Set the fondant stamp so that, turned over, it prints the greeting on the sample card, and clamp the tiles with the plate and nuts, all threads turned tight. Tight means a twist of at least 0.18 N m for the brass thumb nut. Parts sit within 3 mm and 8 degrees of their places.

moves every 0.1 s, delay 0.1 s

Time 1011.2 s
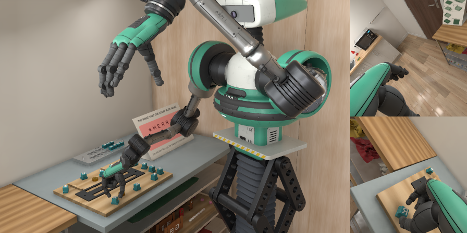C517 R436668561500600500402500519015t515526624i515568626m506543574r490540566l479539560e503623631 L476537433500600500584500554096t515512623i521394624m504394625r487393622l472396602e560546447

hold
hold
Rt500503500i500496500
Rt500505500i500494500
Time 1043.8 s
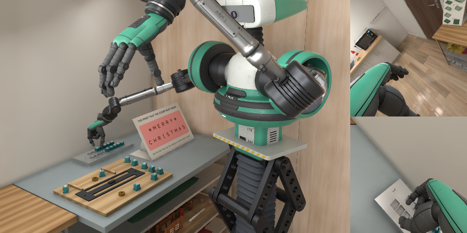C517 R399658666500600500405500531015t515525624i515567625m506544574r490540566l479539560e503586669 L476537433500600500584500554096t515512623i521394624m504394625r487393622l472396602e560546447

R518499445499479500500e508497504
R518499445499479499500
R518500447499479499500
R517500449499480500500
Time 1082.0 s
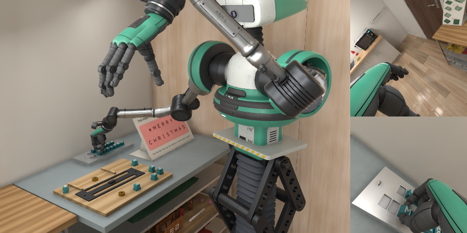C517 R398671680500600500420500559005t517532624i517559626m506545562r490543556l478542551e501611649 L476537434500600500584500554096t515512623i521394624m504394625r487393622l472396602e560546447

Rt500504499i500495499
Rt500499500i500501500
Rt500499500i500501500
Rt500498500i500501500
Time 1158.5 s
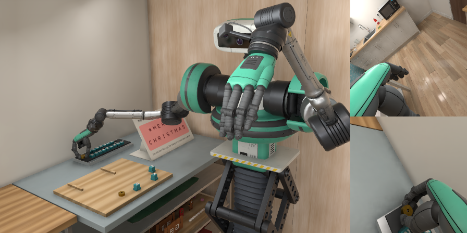C517 R381671665500600499401500512016t515531624i524560625m506564625r490543556l478542551e489621661 L528557429499600500560501580096t515512623i521394624m504394625r487393622l472396602e591575468

R500501500501549500500
R500501500501550499500
R500501500501550499500e470499477
R501501500500550499500
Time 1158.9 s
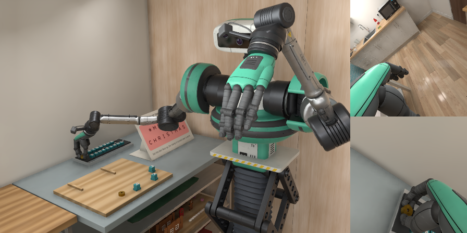C517 R380671665500600499430500572016t515531624i524560625m506564625r490543556l478542551e484625654 L528557429500600500560501580096t515512623i521394624m504394625r487393622l472396602e591575468

R502501499501549499500
R502501499500549499500
R501501498500547499500
R501501497500544498500t501512497e458469463
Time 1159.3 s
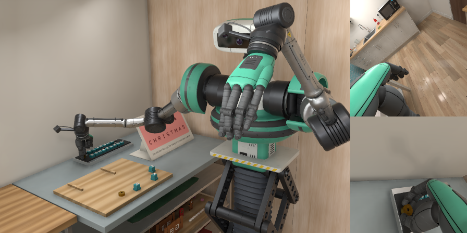C517 R380671666499600500491500600016t515532624i524561625m506565625r490543556l478542551e469623643 L528557429500600500560501580096t515512623i521394624m504394625r487393622l472396602e591575468

R502500498500532498500t500505499i499497499m500495498
R503500499500516499500t500499500i500499500m500499500
Rt499498500i500501500m500501500
Rt499498500i500501500m500501500
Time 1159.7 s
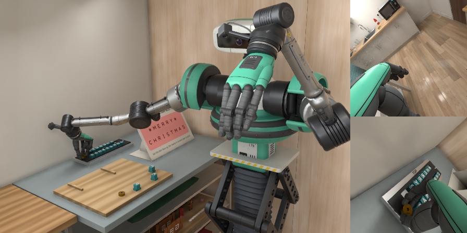C517 R380671666500600500535500594018t515531624i525562625m507566626r490543556l478542551e457613633 L528557429500600500560501580096t515512623i521394624m504394625r487393622l472396602e591575468

Rt500498500i499501500m500501500
Rt500496500i499502499m500503499
Ri499502499
hold
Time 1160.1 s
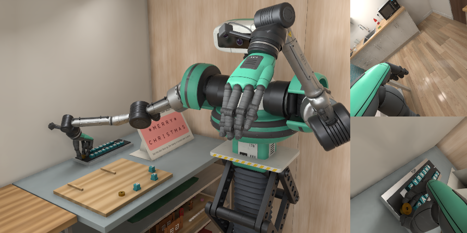C517 R381671665500600500535500594024t515528624i525566626m507568626r490543556l478542551e457613633 L528557429499600500560501580096t515512623i521394624m504394625r487393622l472396602e591575468

Rm500500501
hold
Rm500499500
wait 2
R499501501500483500500
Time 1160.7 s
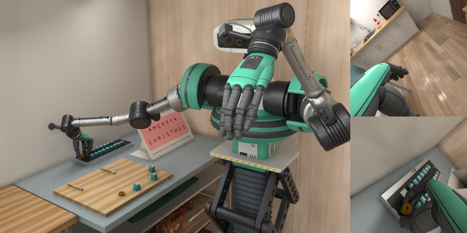C517 R381671665500600500535500594027t515526624i524567625m507569625r490543556l478542551e457613633 L528557429499600500560501580096t515512623i521394624m504394625r487393622l472396602e591575468

R499501503499466500500i500499500e532526530
R501501505500456500500
R501500504499453501500
R500501501500451501500
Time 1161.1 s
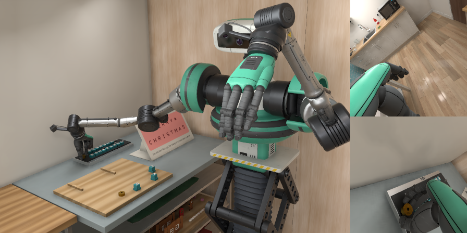C517 R380671666500600500499500600026t515526624i524566625m507569625r490543556l478542551e467621641 L528557429499600500560500580096t515512623i521394624m504394625r487393622l472396602e591575468

R499500500500451500500
R499500499499451500500i500502500r500499502l500499501
R500501499499451500500i500503500e529498525
R501501500499451501500l500500501
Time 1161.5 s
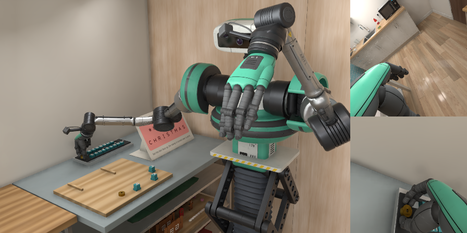C517 R380671666501600500436501577027t515526624i524566625m507569625r490543556l478541551e481625653 L528557429499600500560500580096t515512623i521394624m504394625r487393622l472396602e591575468

R501500500499451501500m500499500r500498506l501499505
R500500500499452501500t500504500i500497500m500496500r500498509l501498508
R500500500499452501500m500496500
R499500500499465501500i500497500m500496500
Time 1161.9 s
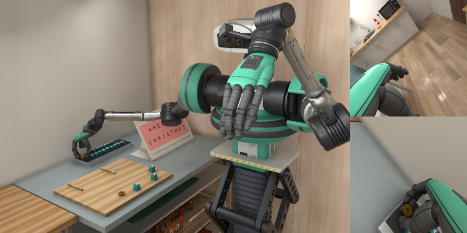C517 R381671665501600501402501520026t515527624i524568625m507567625r490540563l479539557e489621661 L528557429499600500560501580096t515512623i521394624m504394625r487393622l472396602e591575468

R499500500499483501500t499498500i500497500m500496500
R499500500i500497500m500495500
Ri500496500m499500500
R500500500499501500500
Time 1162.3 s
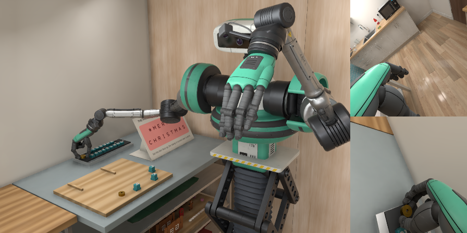C517 R380671665500600500401500489022t515526624i524564625m507563625r490540566l479539560e488619662 L528557429499600500560501580096t515512623i521394624m504394625r487393622l472396602e591575468

R501500500500502500500i500496501m500501500
R500501500500515500500i499496500
R500502501500532499500t500504500i499499500m500499500r500500499
R500502501500544499500t501508499i499498499m500497499r500500497l500500498
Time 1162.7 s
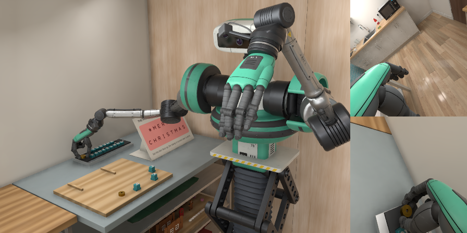C517 R380671665500600500400500496022t515525624i524561626m506564625r490540566l479539560e488620662 L528557429499600500560501580096t515512623i521394624m504394625r487393622l472396602e591575468

R500502501501548500500t502512497i499496498m500495498l501500497
R500502502501550500500t502512497i498493497m500494498r500500497
R500502503501550499500t502512497i498493497m499492497r500500497l501500497e479505481
R501501504500550499500t503513496m499491496
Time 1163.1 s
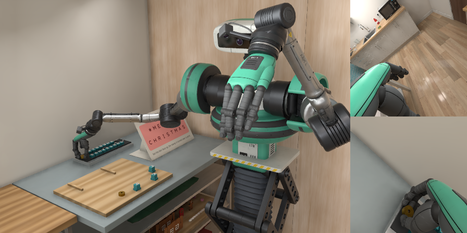C517 R380671665500600500417500555017t514530624i524559625m507564625r490540563l479539557e486624657 L528557428500600500560500580096t515512623i521394624m504394625r487393622l472396602e591575468

R502501503501549499500t501513496r500500497l500500498
R502501502501549499500t500515496i499494499m500490497r500500497l500500498
R502501501501549499500t498514496i499494498m500491497l500500498
R502501501500547499500r499501497l500501498
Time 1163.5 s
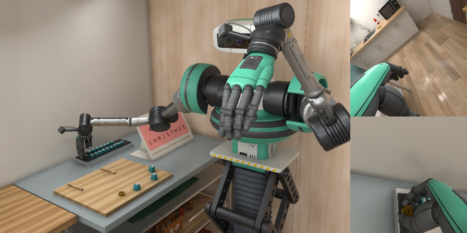C517 R380671666499600500470500595016t517530624i524559624m506562625r491540560l479539555e474623648 L528557429500600500560501580096t515512623i521394624m504394625r487393622l472396602e591575468

R502502500500543499500e460474465
R503501500500535499500t499509498i499497499m500495498r500500499
R503500500500521499500t500501500i500499500m500499500r501499501l500499501
Rt500499500i500501500m500501500
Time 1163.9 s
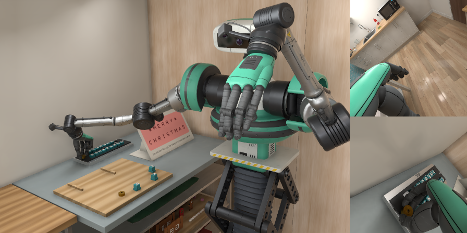C517 R380671667499600500528500596016t517529624i524559624m507562625r490541557l479540553e458615635 L528557429500600500560501580096t515512623i521394624m504394625r487393622l472396602e591575468

Rt500499500i500502500m500502500r500500501
Rt500499500i500502500m500502500
Rt500498499i500502500m500503500
Rt500497499i500504500m500504500
